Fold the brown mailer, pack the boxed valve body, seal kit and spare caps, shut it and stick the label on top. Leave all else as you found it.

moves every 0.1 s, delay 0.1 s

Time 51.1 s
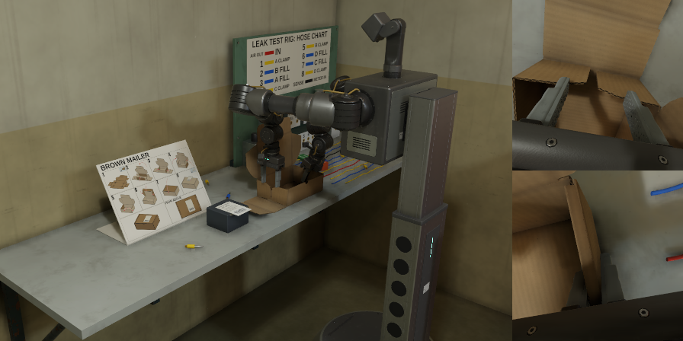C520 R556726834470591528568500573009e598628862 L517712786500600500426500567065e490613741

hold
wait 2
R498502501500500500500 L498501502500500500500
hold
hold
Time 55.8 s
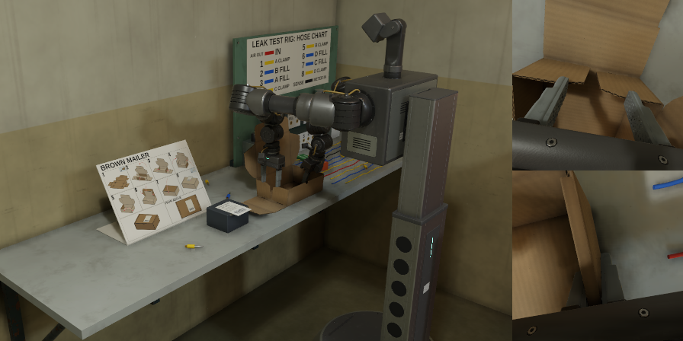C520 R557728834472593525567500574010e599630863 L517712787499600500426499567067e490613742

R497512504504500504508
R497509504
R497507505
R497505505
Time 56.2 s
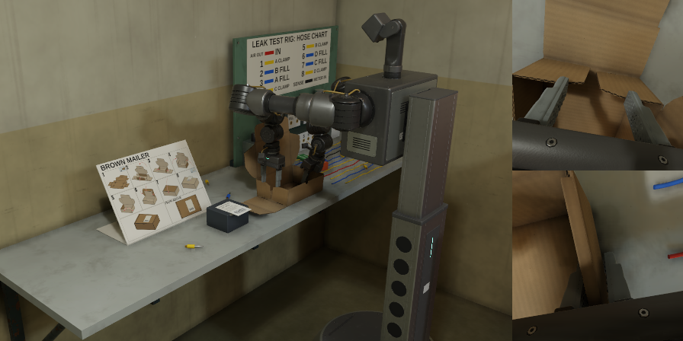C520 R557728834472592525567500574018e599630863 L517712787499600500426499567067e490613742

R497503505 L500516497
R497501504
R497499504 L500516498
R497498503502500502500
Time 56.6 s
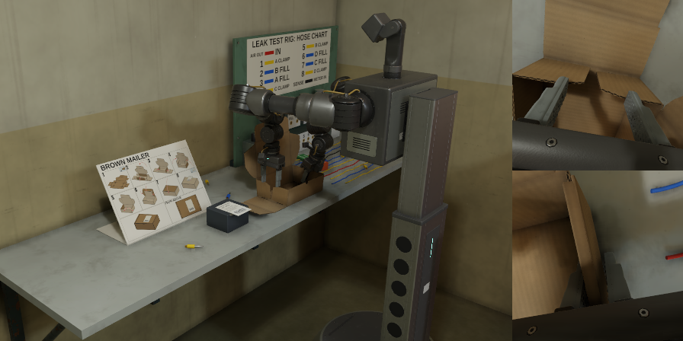C520 R557726834470591527568500574018e599629862 L517712787499600500426499567068e490613741

R497497503
hold
hold
R498502501
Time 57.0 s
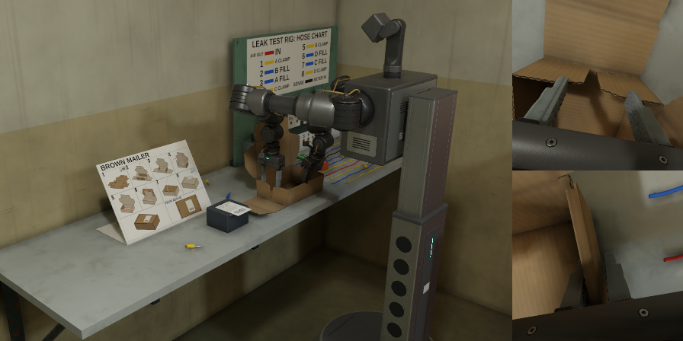C520 R556725835469591529568500574018e599628862 L517712787499600500426499567068e490613742

hold
hold
R499502501500500500491
hold
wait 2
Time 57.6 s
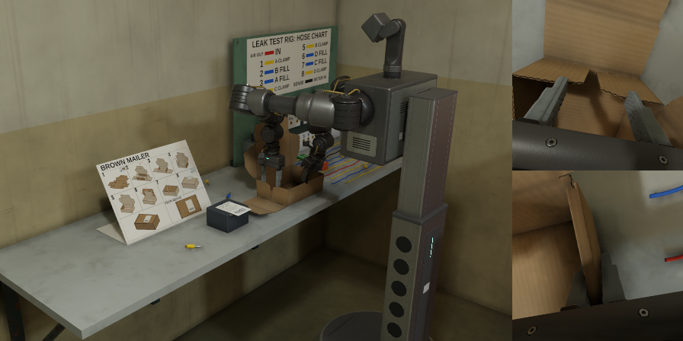C520 R556725834468590529568500574009e599629862 L517712787499600500426499567068e490613742

R499502502
R499504502
R499506502
R499508502
R499509502
R499510502
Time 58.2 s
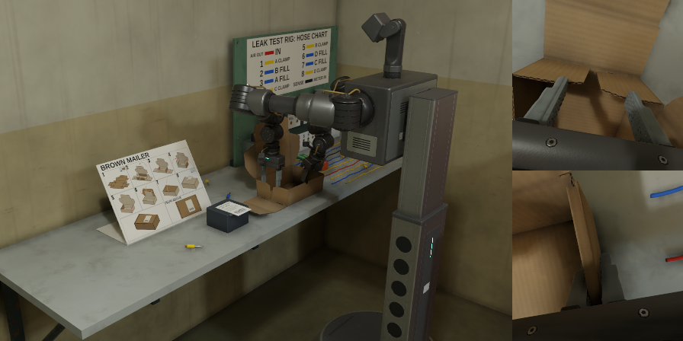C520 R556726834468590529567500574009e599629862 L517712787499600500426499567068e490613742

R499512502
R499513502
R499514503e500507498
R499515503
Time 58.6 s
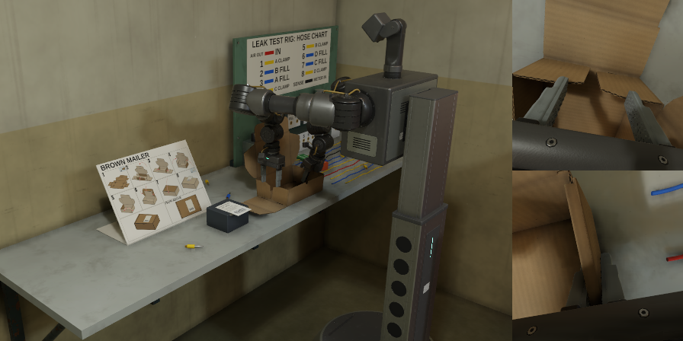C520 R556727834469591528568500574009e599630862 L517712787499600500426499567068e490613742

R498516503
R498516503
hold
hold
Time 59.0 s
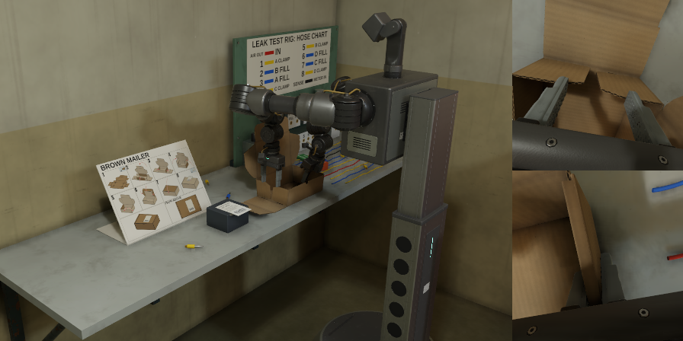C520 R557727834471592527568500574009e599629862 L517712787499600500426499567068e490613742

hold
hold
hold
hold
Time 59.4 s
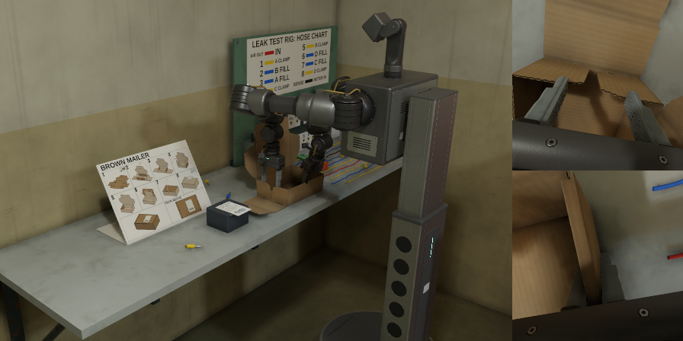C520 R557728834471592526568500574009e599629862 L517712787499600500426499567067e490613742

hold
hold
hold
hold
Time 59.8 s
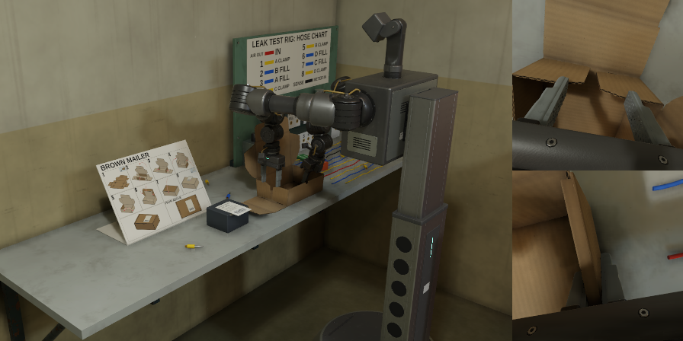C520 R557728834471592526568500574009e599629862 L517712787499600500426499567067e490613742

hold
hold
hold
hold
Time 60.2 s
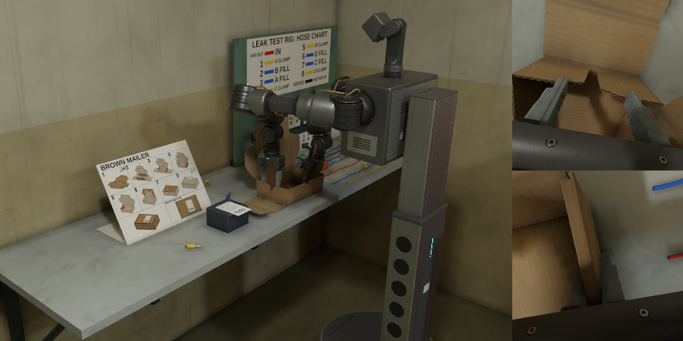C520 R557728834472592526568500574009e599629862 L517712787499600500426499567067e490613742

hold
hold
hold
hold
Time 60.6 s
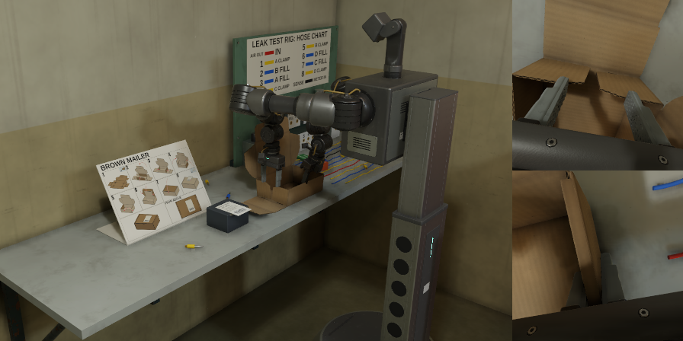C520 R557728834472592526568500574009e599629862 L517712787499600500426499567067e490613742

hold
hold
hold
hold
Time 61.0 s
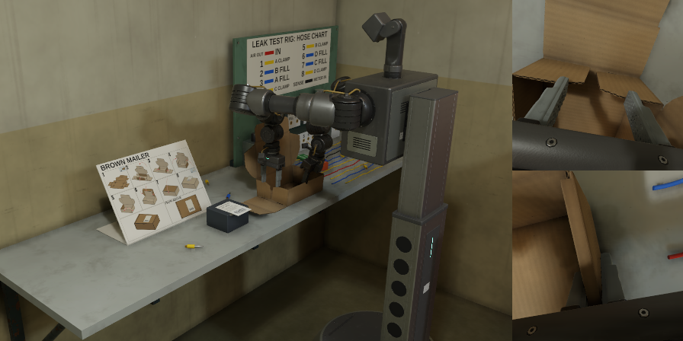C520 R557728834472592526568500574009e599629862 L517712787499600500426499567067e490613742

R497510504503500504509 L499516498
R497508504 L498517499
R497505505
R496502505 L497518500
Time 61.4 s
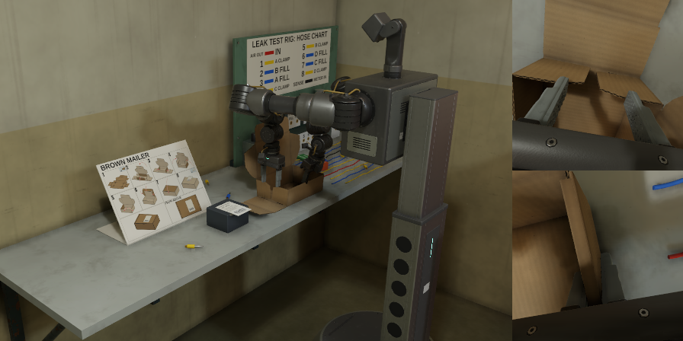C520 R557728834472592526568500574012e599629863 L517712787500600500426499567067e490613742

R497501504
R497499504 L496519500499500499489
R497498503 L496519501
R497498502 L495519501
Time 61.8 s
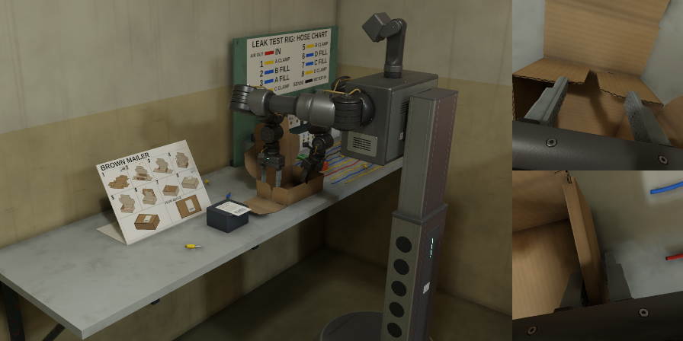C520 R557726834470591528568500573018e599629862 L517712787500600500426500568068e490613742

R496499502
R497501502 L494516502
hold
L494516502
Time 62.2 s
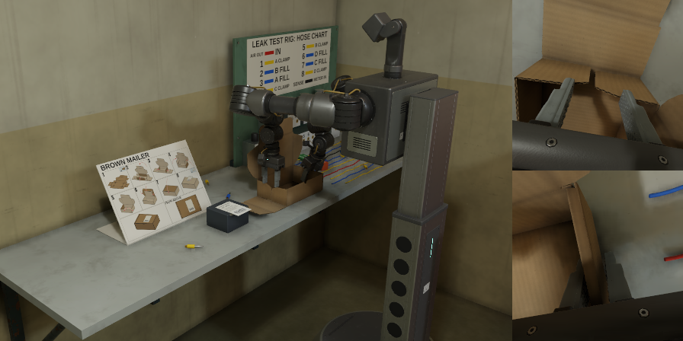C520 R556725834468590529568501574019e599628863 L517713787500600501426499568054e490614742

hold
R498503502500500499500
hold
hold
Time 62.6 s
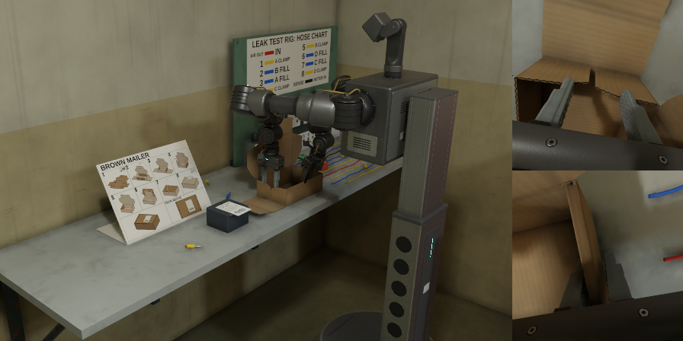C520 R556725835468590529568500574019e599628862 L517713787499600501426499568054e490614742

R497503502
R497503502500500499491 L496516501499500499504
R496504502500499499500 L496515500
R495505502 L496515500498499499500
R496506502
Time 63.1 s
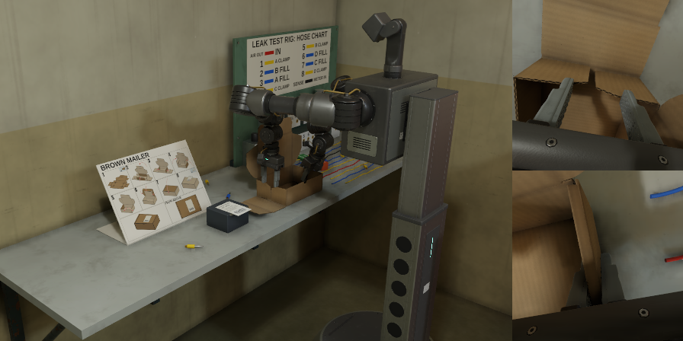C520 R556725835469591529567500574010e599628862 L517713788499600502426499568056e490614741

R497507502500500499497 L497515499
R497508502
R497510502
R497512502
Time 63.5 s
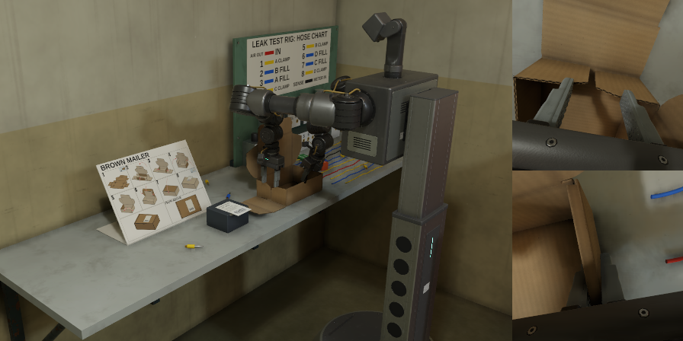C520 R556726835469591529567500574009e598629862 L517713788499600501426498567056e490614742

R497514502
R497515502
R497517502
R497518502
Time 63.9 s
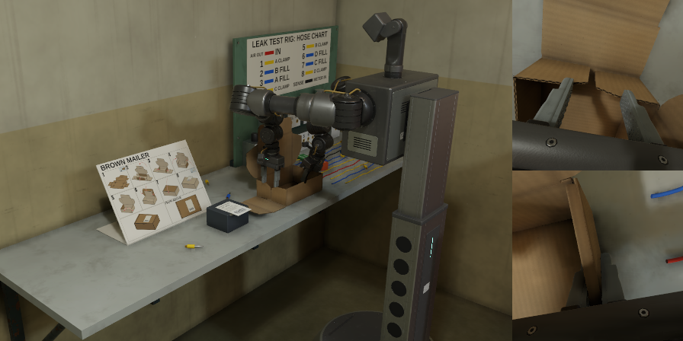C520 R556726835469591529567500574009e599629862 L517713788499600501426498567057e490614742

R497519502500499500500
R497518502500499500508
R497517502
hold
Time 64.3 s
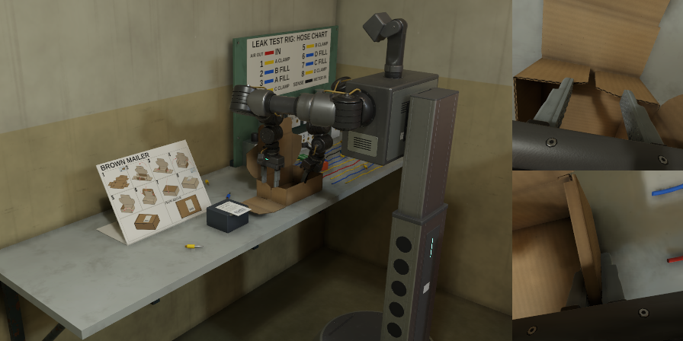C520 R556727834470591528567499574009e599630862 L517713787499600501426499567056e490614742

hold
hold
hold
L497507499
L497499498498500499460
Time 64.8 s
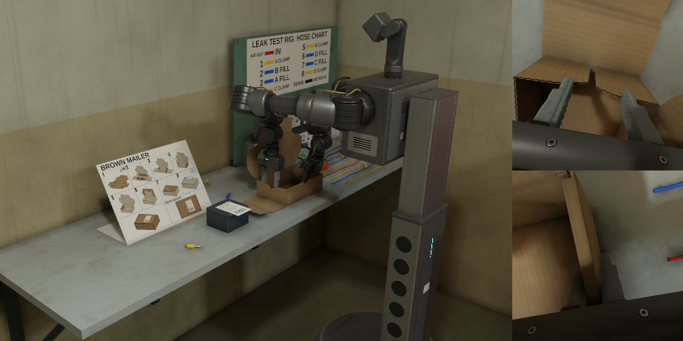C520 R556728834472592526567499574010e599630862 L517713787499600501426499567056e490614742

L496492495499504499460
L492486492500510500460
L483487483500522500460
L474491475499533500460e487482471
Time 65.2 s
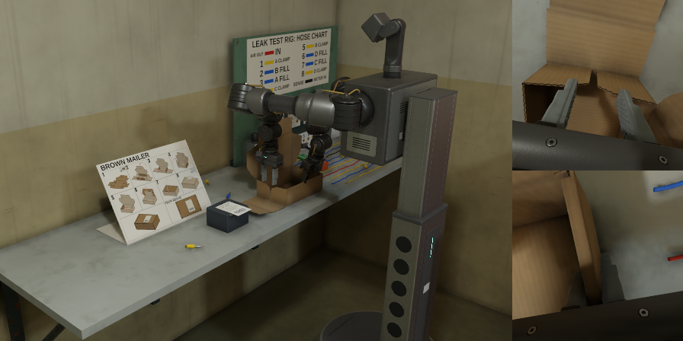C520 R556728834472592526567499574010e599630862 L515709785500600500431499572040e488611739

L470496472499537499500e488484469
L470500473499538499500e489489469
L470506474499538500500e490495470
L470511474500538500500e492498472
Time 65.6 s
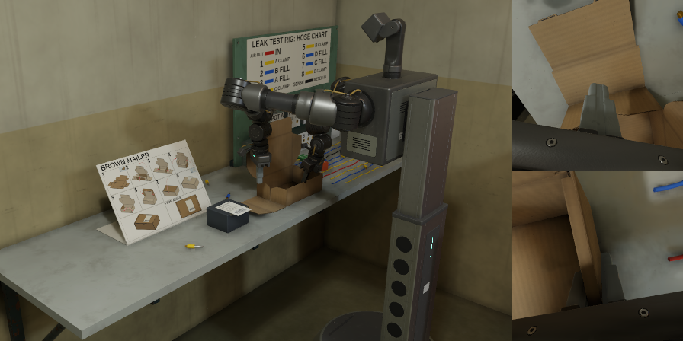C520 R556728834472592526567499574010e599630863 L504706773500600500477500597000e483604726

L470515474500539500500e491509467
L471518475500538500500e492516468
L474523478500535500500e494519473
L478527482500530500500e496521480
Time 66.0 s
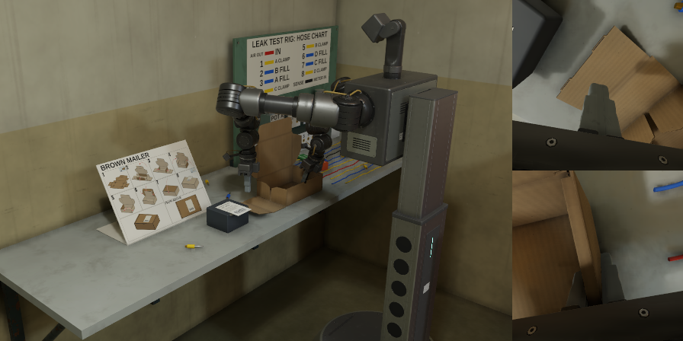C520 R556728834472593526567499574010e599630863 L492711761500600500534500594000e480608712

L485535487499524500500e499524489
L490537493499517500500e500527495
Re498509496 L494525498500509500500
hold
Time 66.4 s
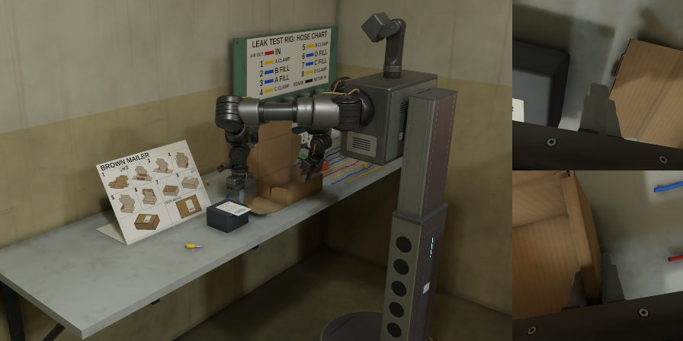C520 R556728834472593526567499574010e599630863 L485725754500600500565500576000e479618707

hold
L500503501
L499503502
L503507503501500499500
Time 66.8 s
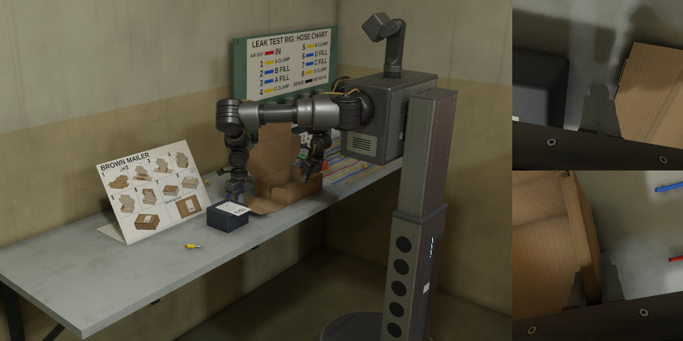C520 R556728834472593525567500575010e599629862 L485727754500600500567500574000e479619707

L508511505502500498500
L508508507500500499500
L506501509
L506493510501500499500
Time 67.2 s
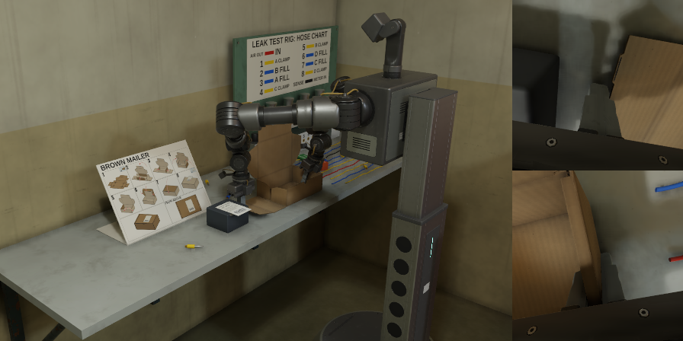C520 R556728834472593525567500575010e599629863 L488729755501600501567498574000e479621708

L507486511504500496500
L509484513508500492500
L511485515511500489500
L513487517513500488500
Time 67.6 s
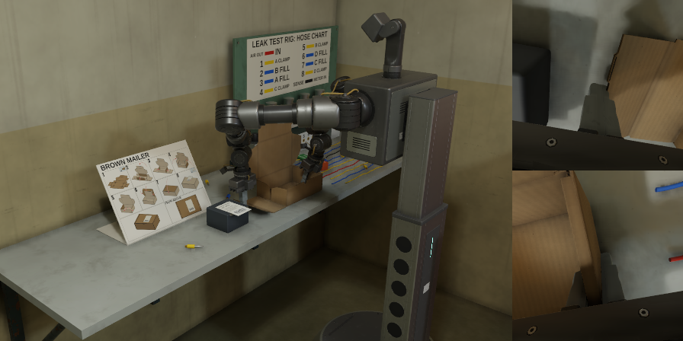C520 R556728834472593525567500575010e599629863 L490724757505600506566492574000e479619705

L514488519514500488500
L514489522515500492500
L514489526515499496500
L516494527513499501500
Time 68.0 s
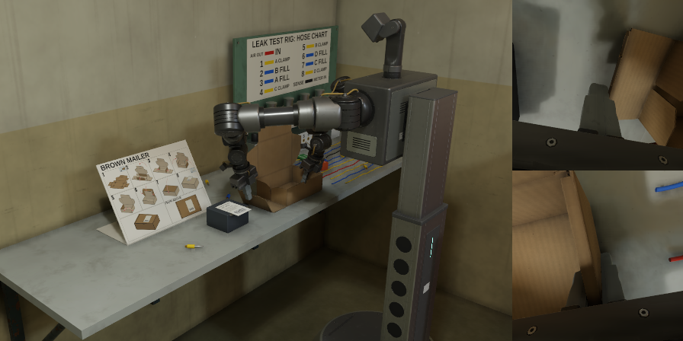C520 R556728834472593525567500575010e599629863 L496718764520595526563468570000e478619694

L516500526510498504500
L508508515505499503500
L498515504502499502500
L493520498502499502500
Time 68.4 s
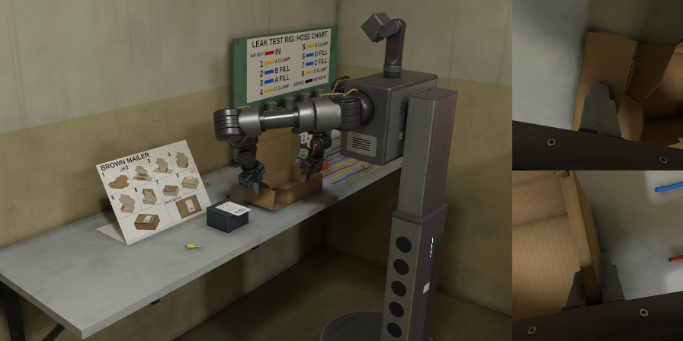C520 R556728834473593525567500574010e599629862 L502717773516591539564460566000e479623693

L493524497
L494525496501500501500
L495522497501500502500
L498509501502499503500e501504498
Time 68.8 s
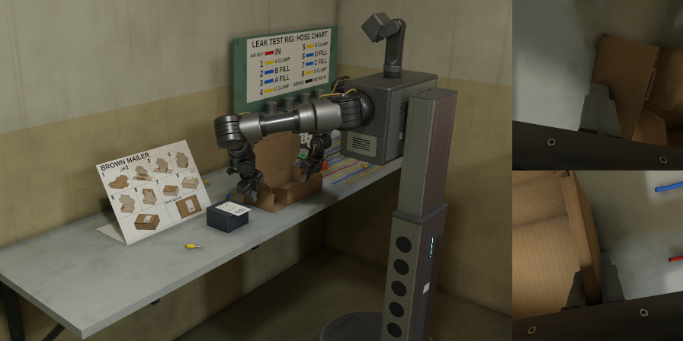C520 R556728834473593525567500574010e599629863 L500725771513590542564460566000e479629691

L502494506503499504500e499496497
L506481510505499505500e499493496
L509474513506498506525
L512470518506498507500
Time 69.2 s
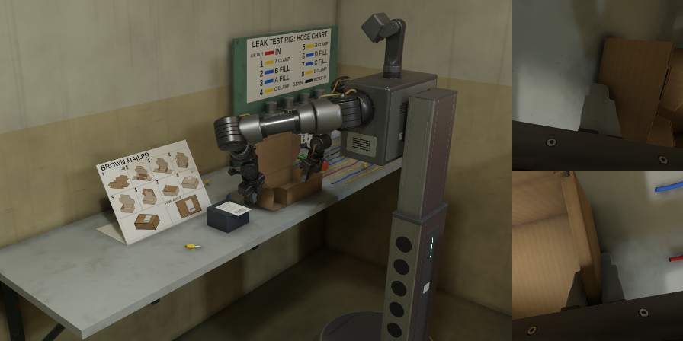C520 R556728834473593525567499574010e599629863 L500724772506588546565461565000e480629689

L516469522505498507540
L519474525504499505540
L521481528503500502540
L522495528501500500540e501497537
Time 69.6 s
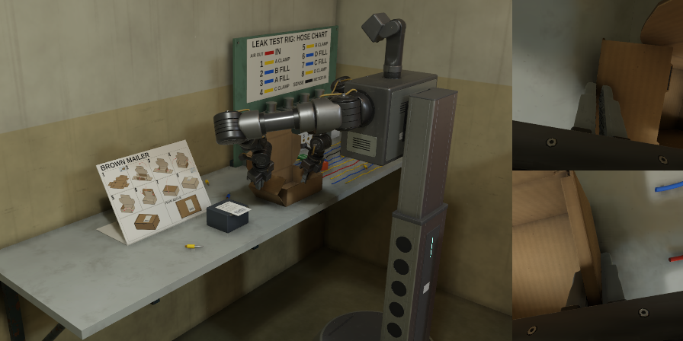C520 R556728834473593525567499574010e599629863 L507711779496585553567463564013e479625694

L521504526500500500536e503502538
L513506517
hold
hold
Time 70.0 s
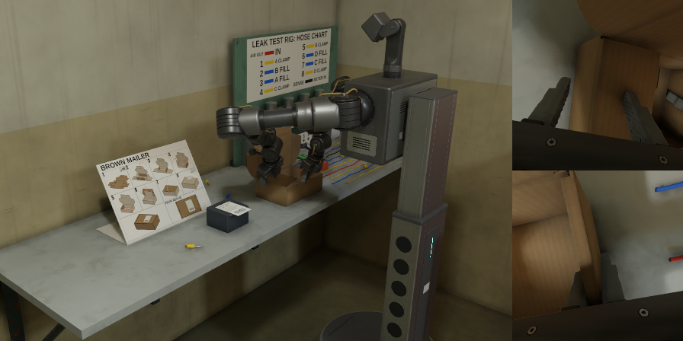C520 R556728834473593525567500574010e599629862 L515710789495584554568463564064e480626707

hold
hold
R496512504 L504506509495499503494
R496511504 L509511515491498508490
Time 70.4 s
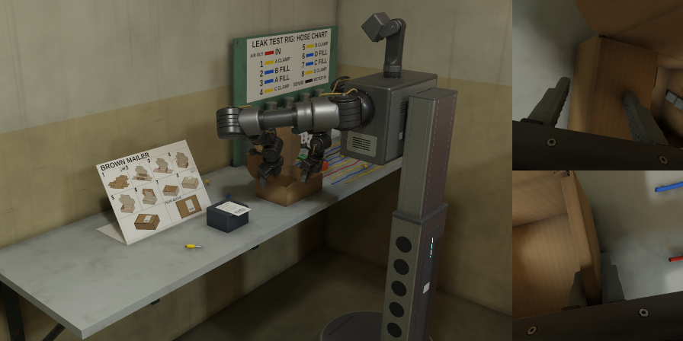C520 R556728834473593525567500574010e599629862 L515710789496584554568462563064e480626707

R496510504 L507514514489497511500
R497509505 L502515507488496511492
L497516501489496511500
R496508504 L497519500490497510488
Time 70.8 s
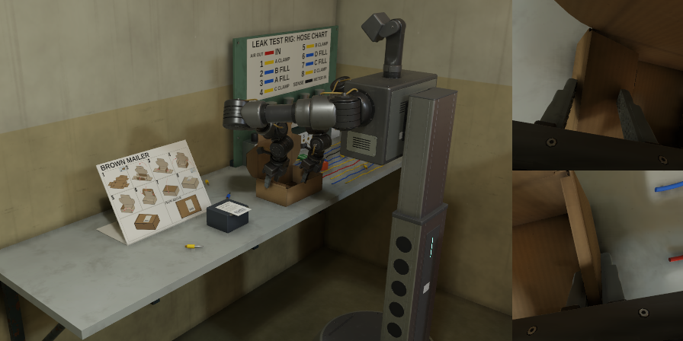C520 R556728834473593525567500574010e599629862 L518714792482589541568482571046e485623730

L495518498491497508500
R496508504 L497517499494498505490
L495516497497499502490
L496516497499500500490
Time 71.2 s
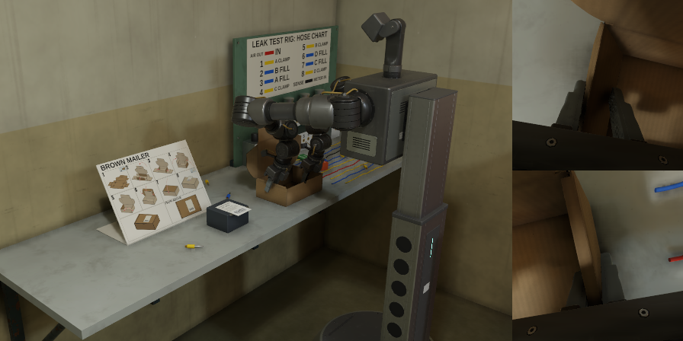C520 R556728834472593525567500574010e599629862 L516720791469590529567499575027e492625744

L495516496
L496514498499500499490
L496510498499500500500
L499508501
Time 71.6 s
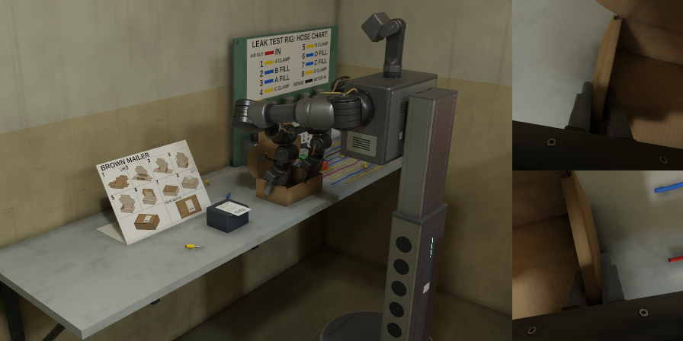C520 R556728834472593525567500574010e599629862 L515724789468590528567500575011e492627743

hold
L499506501499500499497
L499506501
L499508501
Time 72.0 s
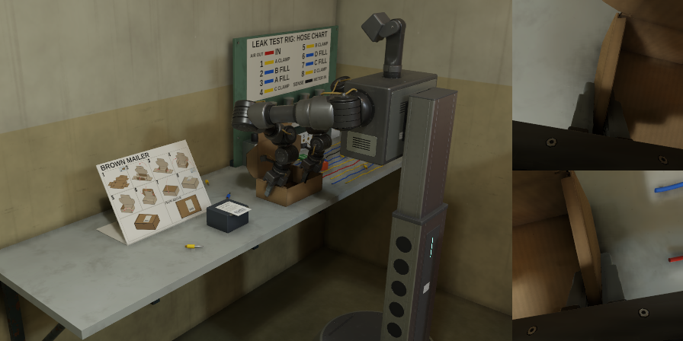C520 R556728834472593525567500574010e599629863 L515725789468590528567500575009e492628743

L499510501
L500511502
L500511501
L500513501
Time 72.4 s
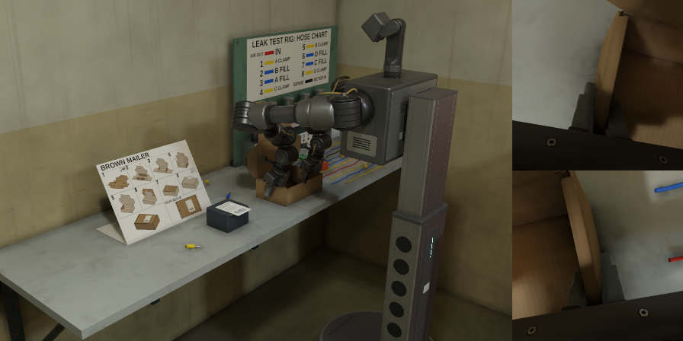C520 R556728834472593525567500574010e599629863 L515726789468590528567500575009e492629742

L500514502
L499515502e502509500
L499516502e502510500
L499517502e502511500
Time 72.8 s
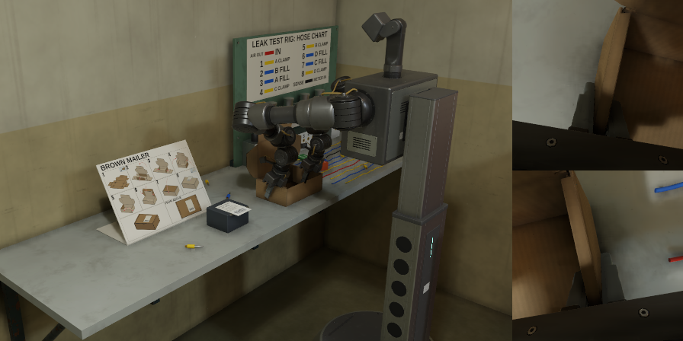C520 R556728834472593525567500574010e599629863 L515727789469591527566500575009e492629742

Le502509501
hold
hold
hold
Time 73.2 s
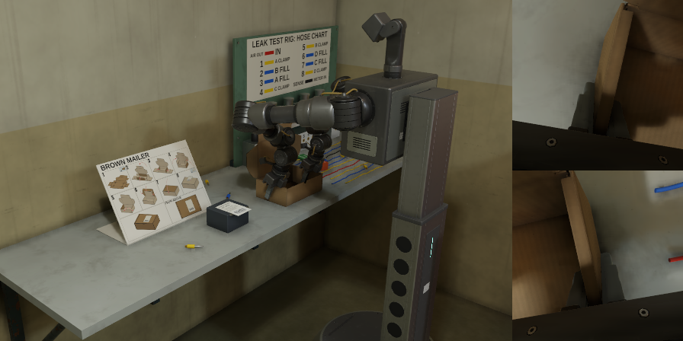C520 R556728834472593525567500574010e599629863 L515728789470592526566501575009e492629743

R496505504504500504521 L497508503503500502521
R496501505 L497502503
R496497505 L497497504
R497492503502500503500 L498493502
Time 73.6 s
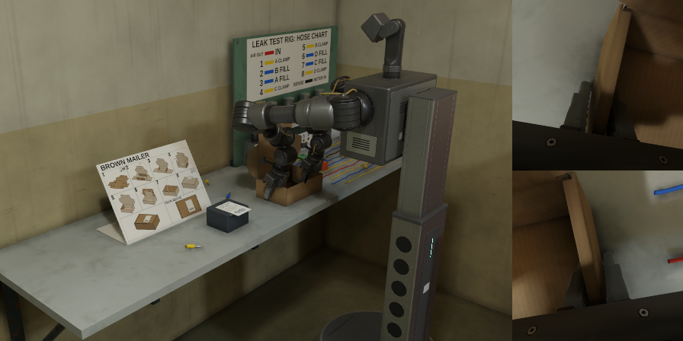C520 R556727835471592527567499574023e599629863 L515727789470592527566500575026e492629742

R502483498500499500500 L502484499500500500500
R506474494498500498500 L506476495498500498500
R508469492497500497500 L507472493497500497500
R509470494497500496534 L508472492496500496500
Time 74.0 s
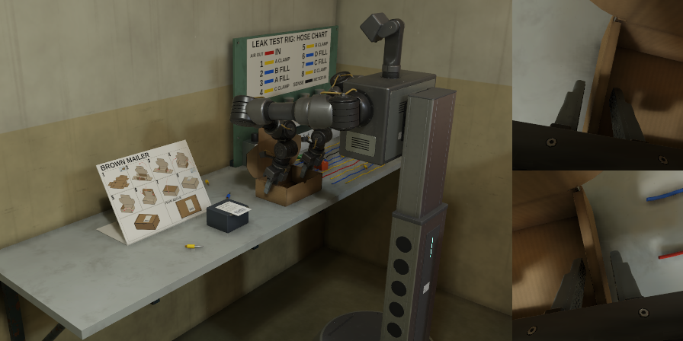C520 R557719834472593525567500575031e599623863 L516719788472592526566500575030e491624743

R510474504497501496500 L507473489495500495500
R512479516496503496500 L506475482495500495500
R514486535497505497500 L503480466493500493500
R516493551498506498500e542488527 L501486451492501491500e482483462
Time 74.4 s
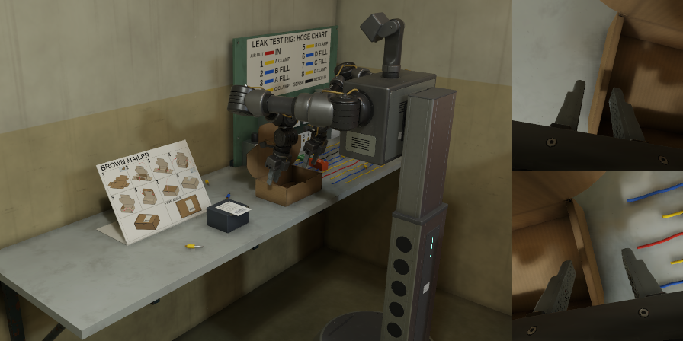C520 R562708837478595521569500573063e603614868 L519708781479596519567500575030e489613741

R517495559498507499500 L498489441491501490500
R518495560498508499500 L498490438491500490500
R518496560499508498500 L498490438490500490500
R518496559499507498500 L499491444491500490500
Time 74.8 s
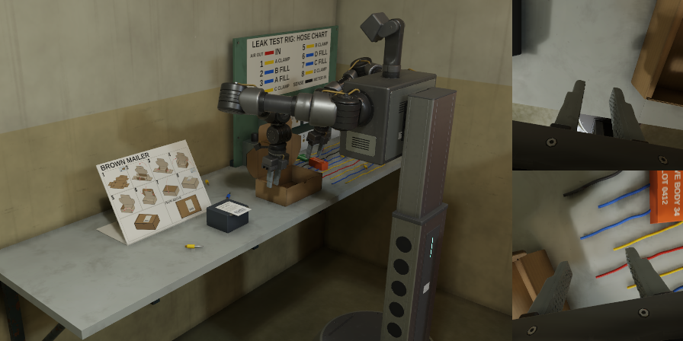C520 R569705863482596520576500565065e623610879 L518702756492599507567500574030e482607721

R517495560499507499500e535495511 L500495465494500493500
R517497558499507499500e529496508 L500499487
R514507547499506499500e519503505
R511516533500505500500e508510503
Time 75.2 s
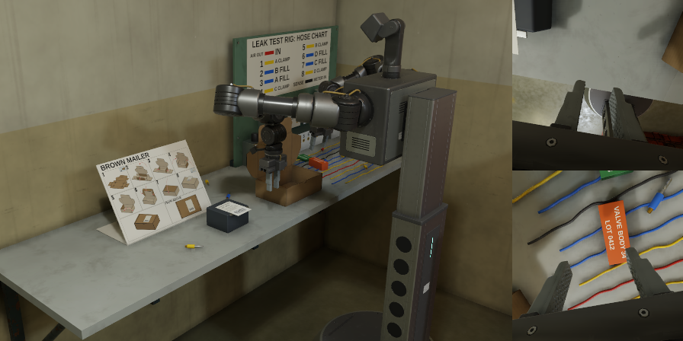C520 R576704888486597520582500557065e637608884 L518700744500600500567500574030e479605706

R505513516 L500501500
hold
hold
R500500498
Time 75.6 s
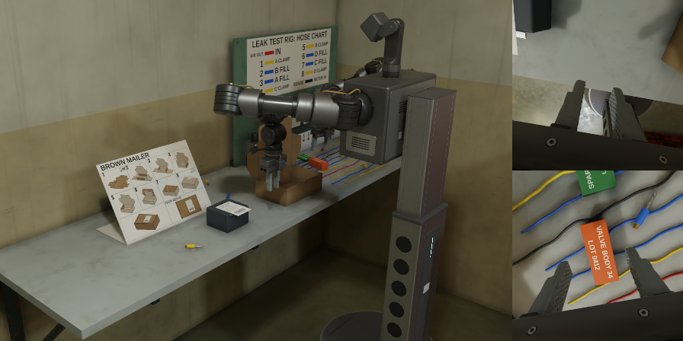C520 R578708894487597520584500554065e640611885 L518700744500600500567500574030e479605706

hold
hold
R501501500 L500500501
R502500499
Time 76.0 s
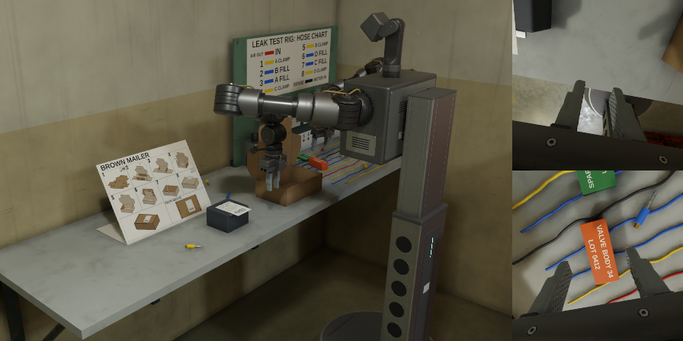C520 R578708894487597520584500554065e640611885 L518700744500600500567500574030e479605706

L500500500
hold
hold
R501516499500499499500
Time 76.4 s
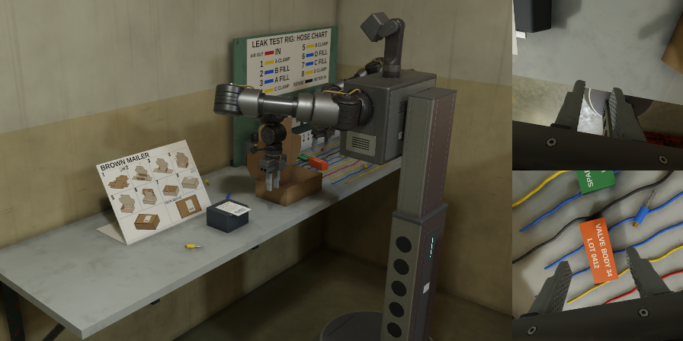C520 R579708894487597521584500554065e641611885 L518700744500600500567500574030e479605706

R502531498499498499500
R502533499
R500527501500499501500
R499524501
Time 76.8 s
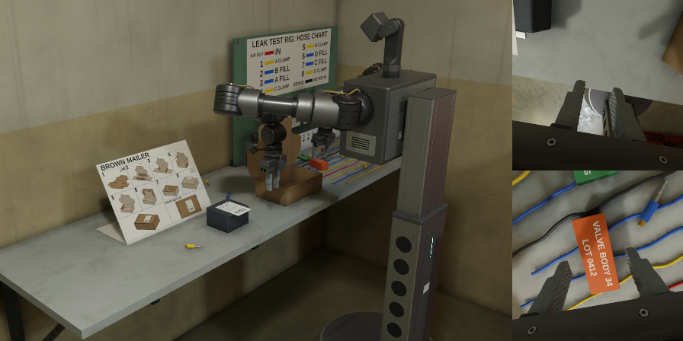C520 R579720893487597519583500556065e639617884 L518700745500600500567500574030e479605706

R500522501
R500515501
R499508501
R499505501
